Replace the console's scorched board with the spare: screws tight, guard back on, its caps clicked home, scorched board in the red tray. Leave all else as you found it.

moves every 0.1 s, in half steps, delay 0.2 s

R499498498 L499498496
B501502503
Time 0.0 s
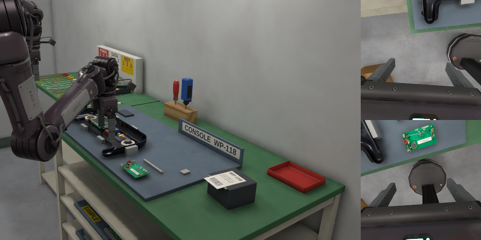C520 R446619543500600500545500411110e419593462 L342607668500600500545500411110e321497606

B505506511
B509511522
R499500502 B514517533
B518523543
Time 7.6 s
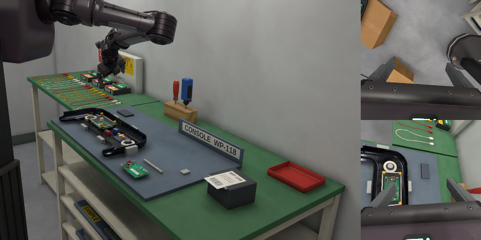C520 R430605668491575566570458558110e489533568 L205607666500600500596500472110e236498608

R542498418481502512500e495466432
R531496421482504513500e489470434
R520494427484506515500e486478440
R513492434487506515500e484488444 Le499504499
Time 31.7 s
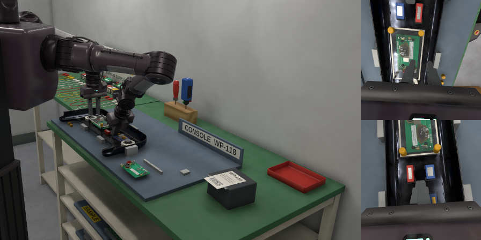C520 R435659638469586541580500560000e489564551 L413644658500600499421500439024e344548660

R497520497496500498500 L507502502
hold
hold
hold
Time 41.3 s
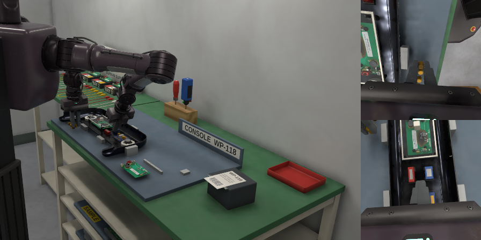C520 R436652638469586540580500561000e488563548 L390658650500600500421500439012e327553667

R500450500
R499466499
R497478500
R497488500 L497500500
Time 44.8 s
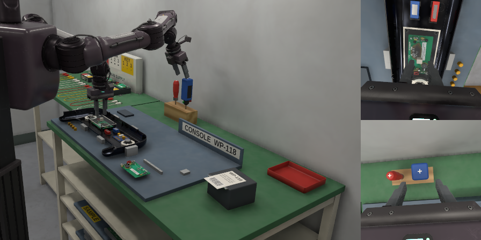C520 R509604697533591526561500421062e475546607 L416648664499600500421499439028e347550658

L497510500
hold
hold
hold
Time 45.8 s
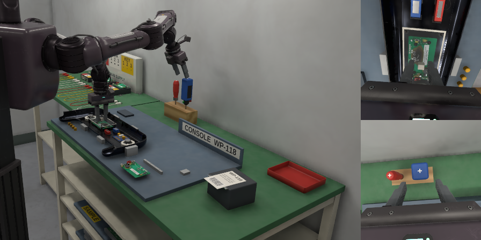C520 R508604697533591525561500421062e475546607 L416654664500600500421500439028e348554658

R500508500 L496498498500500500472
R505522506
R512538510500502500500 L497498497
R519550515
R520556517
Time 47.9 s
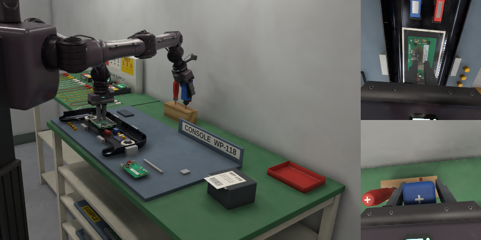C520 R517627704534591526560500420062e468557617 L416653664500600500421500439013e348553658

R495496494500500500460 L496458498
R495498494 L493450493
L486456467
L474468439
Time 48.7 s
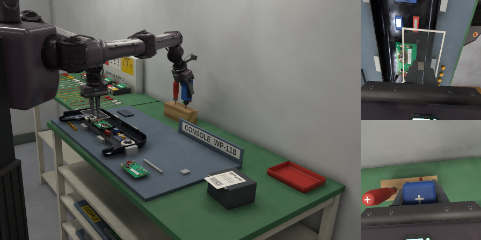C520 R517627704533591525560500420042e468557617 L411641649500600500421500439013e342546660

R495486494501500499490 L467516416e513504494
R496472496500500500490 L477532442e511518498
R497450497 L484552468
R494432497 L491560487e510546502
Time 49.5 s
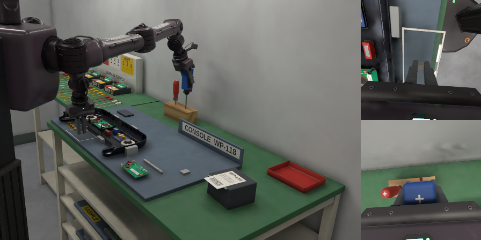C520 R517612704533591526560500420042e466551617 L402657626500600500421500439013e345553659

R493486493 L497510500
hold
hold
hold
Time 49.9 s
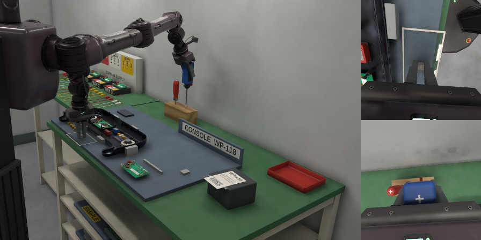C520 R517606704533591526560500420042e464546618 L402660626500600500421500439013e346555659

L497498497
hold
hold
R493496493
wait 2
R480494483 L499498499500500500540
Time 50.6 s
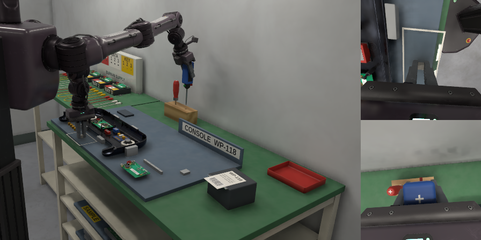C520 R517606704534591526560500420042e465546618 L402660626500600500421500439013e346555659

R463490471 L497498500500500500540
R444486459500498500500 L497498497500500500540
R426482451500494500500 L497498497501500499540
R405482452500482500500e538496444 L496498498501500499540
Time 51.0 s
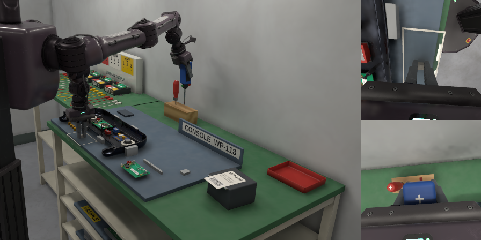C520 R514605702534590526560500420042e470546612 L402660626500600500421500439013e346555659

R384486456499468501500e528480445 L496500498500500500540
R369494463499456501500e516464450 L496500498500500500535
R361500467499446501500e509460457
R359502467499442501500e507478469 L497486500
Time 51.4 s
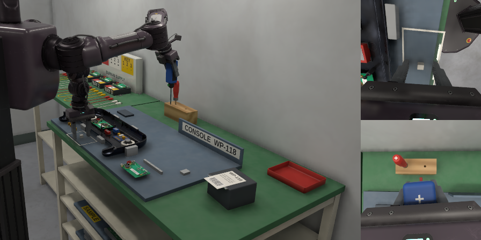C520 R494602692530590530571500429042e480543598 L402660626500600500421500439053e346555659

R359502467499442501500e506496483 L499472499
R364502470499444501500e503502494 L499448499
R371502471500446500500e499500501 L499422501499498499500
R385500475500454500500e497496506 L502418511495492491500
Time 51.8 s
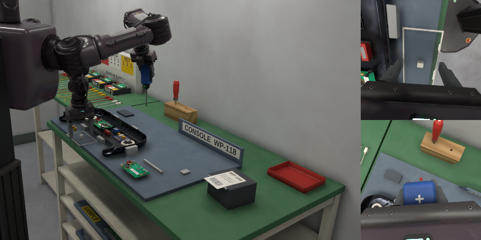C520 R464603685515590540593500464042e482538590 L402657626500600500421500439078e345554659

R405498479499462501500 L510428526491484481500
R433498486499472501500 L519446545484476468500
R457498491500484500500 L526460558481468458500
R478498496500492500500 L530464565479464454500
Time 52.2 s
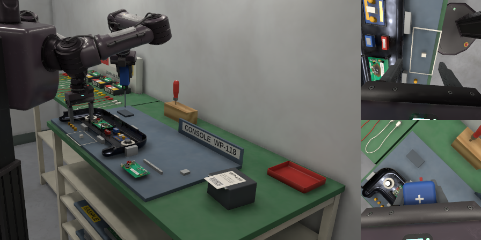C520 R440604679501591542600500498042e482538590 L403640629508600497425504434078e336546663

L531464564478464452500
R499496496 L531464564480464451500
L528462566481464452500
L527460568478464452500
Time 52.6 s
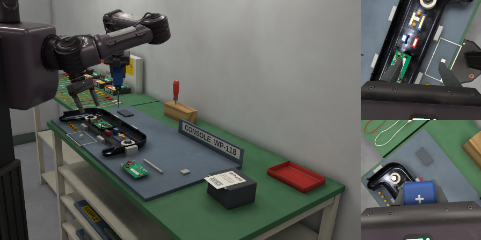C520 R434604678497591542600500506042e481538591 L410632643543590488448514416078e311553670

L525458569478464452500e424554485
L521462567481466455500e441548483
L521462562482468457500e457548482
L519468553485474462500
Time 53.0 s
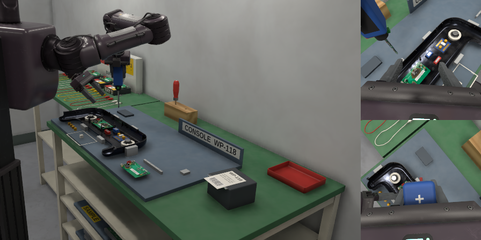C520 R434604678497591542600500506042e482538590 L416625657571570491475513404078e291566668

L512474543487480471500
L507482529492484480500
L505488517496490487500
L510492508499496493500
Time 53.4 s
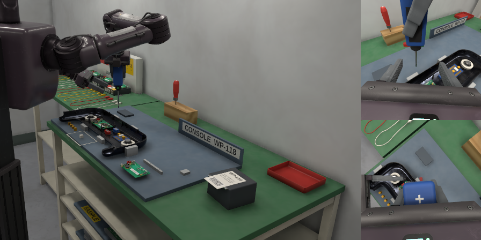C520 R434604678497591542600500506042e482538591 L421617672590543502501503400078e283575665

L520496501
L540498499
L555500501
L552500498e557502513
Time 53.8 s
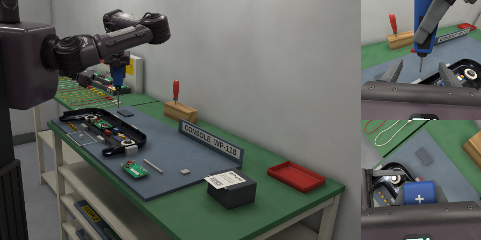C520 R434604678497591542600500506042e482538591 L424615674593537506506500400078e285577665

L541498495e543498509
L525496488
L509496481
L500498479
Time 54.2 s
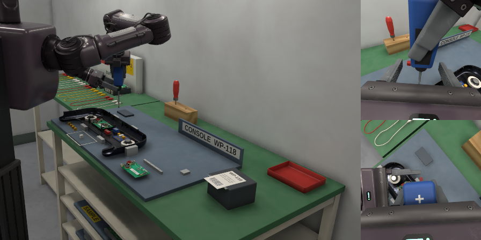C520 R435604678497591542600500506042e481538591 L435615675593538506506501400078e296578667

L498498480
L499498484499500499500
hold
L496498504
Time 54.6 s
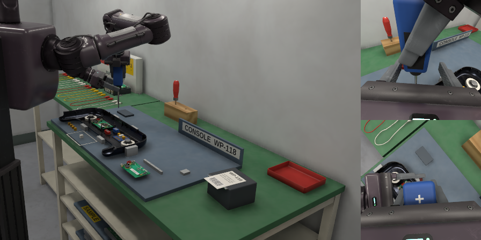C520 R434604678497591542600500506042e481538591 L437615671592538506506501400078e297579667

L491498514
L474498516
R496496498 L453498511
L445498505
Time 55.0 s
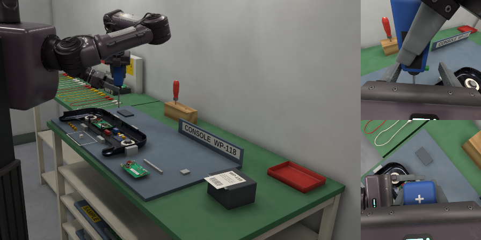C520 R435604678497591542600500506042e481538591 L437615672593537506506500400078e297579667

L446498503e458488492
L460498501
L476498500
L489500499
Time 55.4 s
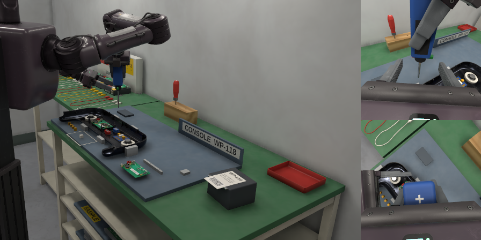C520 R434604678497591542600500506042e481538591 L426615674593537506507500400078e287578665

hold
hold
hold
hold
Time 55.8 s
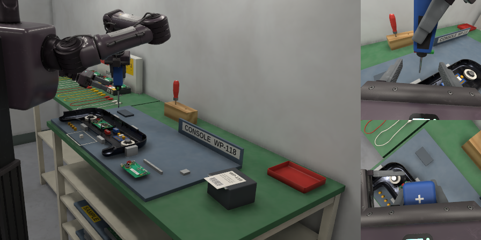C520 R434604678497591542600500506042e481538591 L423615674593537506506500400078e284577665

hold
R500496500
R501496501
hold
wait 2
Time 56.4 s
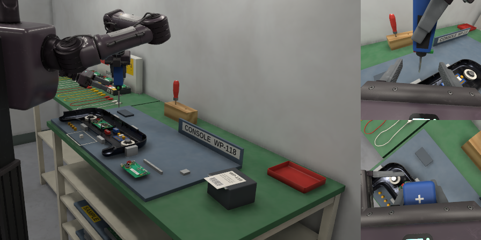C520 R435604679497591542600500506042e481538591 L423615674593537506506500400078e284577665

L489502499503506506460
L479508503505512512460
L463516510509522519460
R496496496500498500500 L448524512513532526500
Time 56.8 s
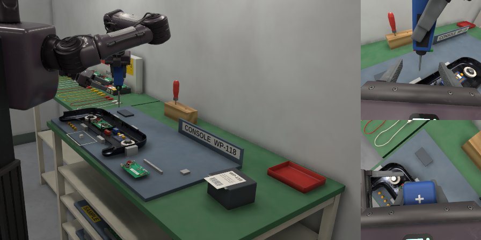C520 R435604679497591542600500506042e481538591 L422616674592540504503501400078e284576665

R491498490500492500500 L437528514514538533500
R485502481500482500500 L431530517515540535464
R475506463500466500500 L431530517517540536500
R464508449500452500500 L431530517515542538500e539438516
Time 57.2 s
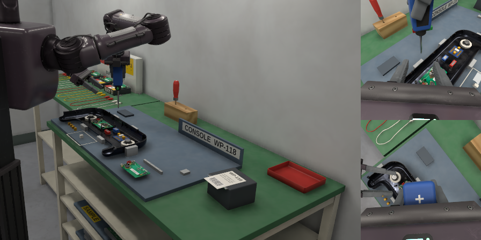C520 R434604677495591542599500511042e482538590 L410622678580559487477509403045e282568666

R462510443500446500500 L431530517515542538500e548436514
R463512444500448500500 L428530519517540536500e553440508
R472518458500462500500 L431528519515540535500
R480522472500474500500 L437524520516536532500
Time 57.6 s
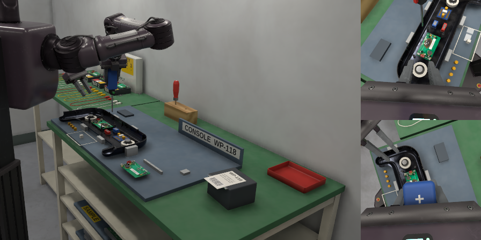C520 R426607667481591537589500546042e485541583 L395629682554580474446509417031e289555668

R488532484500486500500 L445520517513530526500
R493538493500494500500 L457514512510524520500
R496532496 L470510509508516515500
R497520497 L481506503504510510500
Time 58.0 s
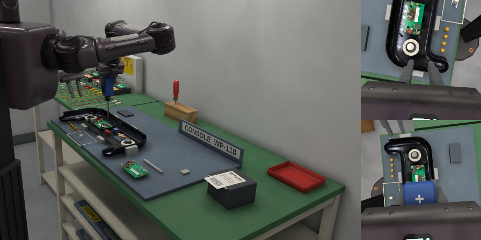C520 R423614662475591534580500560042e487545580 L382634687528592472425503434031e299545669

R499508496
R497500497 L496500498
hold
hold
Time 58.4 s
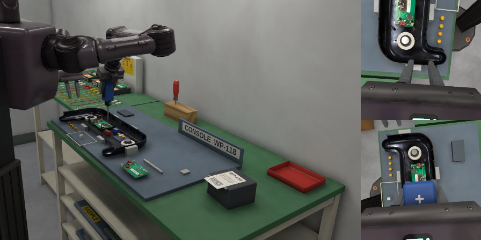C520 R423618661474591533579500561042e487547581 L379635688521594473421500439031e303542668

hold
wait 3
L499498496
hold
hold
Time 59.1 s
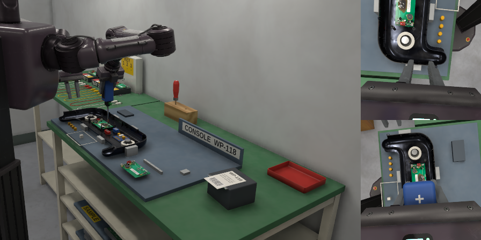C520 R423618661474591533579500561042e487547581 L379635688521594473421500439031e303542668

hold
R499500499
R500506500e498496504
R500508500
R499508499
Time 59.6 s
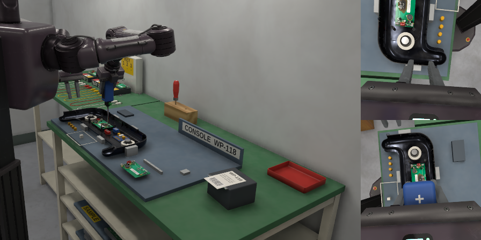C520 R423619662474591533579500561042e487547581 L379635687521594473421500439031e303542668

R499514499
R497518500
hold
R497516497
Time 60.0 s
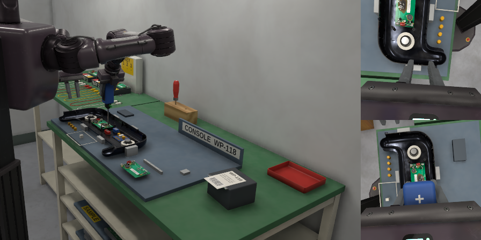C520 R423621662474591533579500561042e487547581 L379635687521594473421500439031e303542668

R499516499
hold
hold
hold
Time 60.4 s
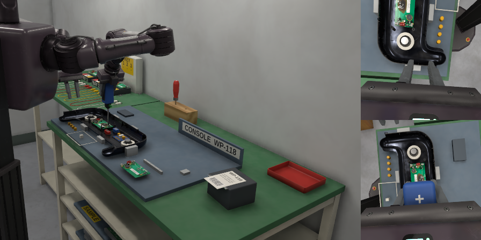C520 R423621662475591533580500561042e487547582 L379635687521594473421500439031e304542668

hold
hold
hold
hold
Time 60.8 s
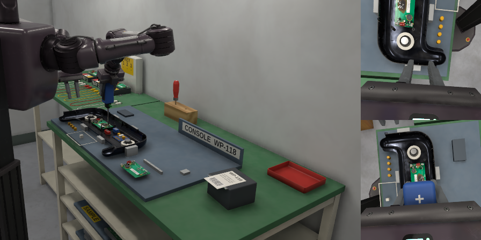C520 R423621662475591533580500561042e487547582 L379635687521594473421500439031e304543668

hold
hold
hold
hold
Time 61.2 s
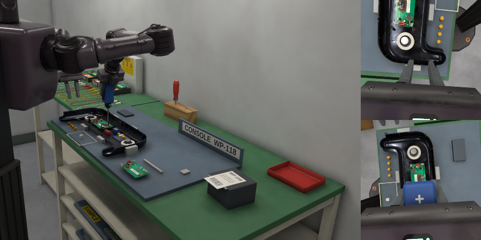C520 R423621662475591533580500561042e486547582 L379635687521594473421500439031e304542668

R499518499
hold
hold
hold
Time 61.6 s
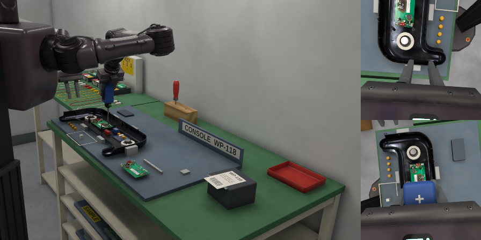C520 R423621662475591534580500559042e486547582 L379635687521594473421500439031e304543668

hold
hold
hold
hold
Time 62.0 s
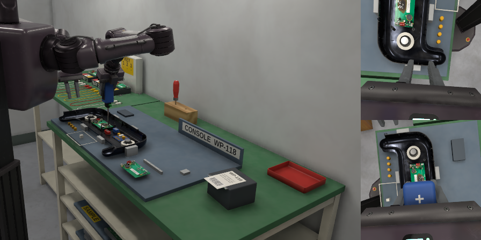C520 R423620662475591534580500559042e486547582 L379635687521594473421500439031e304543668

R499520499
hold
R499520496
R499518496
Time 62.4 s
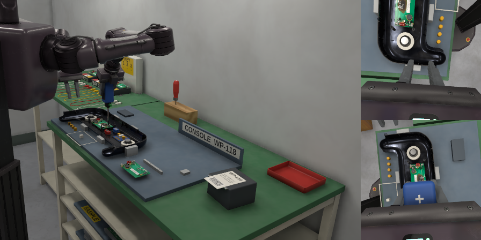C520 R423620662475591533580500560042e486547582 L379635687521594473421500439031e304543668

hold
hold
hold
hold
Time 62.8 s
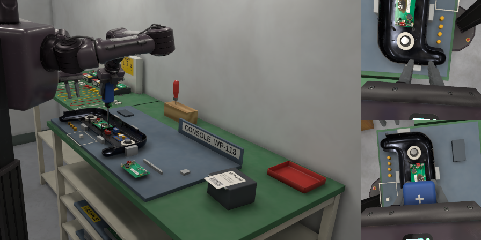C520 R423620662474591533579500561042e487547582 L379635687521594473421500439031e304542668

hold
hold
hold
R499506496
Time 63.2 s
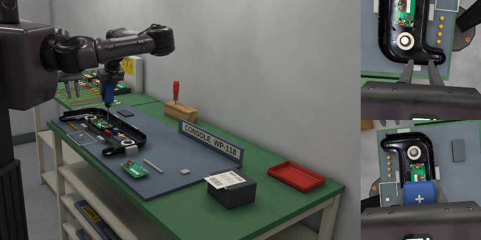C520 R423620662475591533579500561042e487547582 L379635687521594473421500439031e304542668

R499498496
R497494497
R497490497 L497498497
R497484497
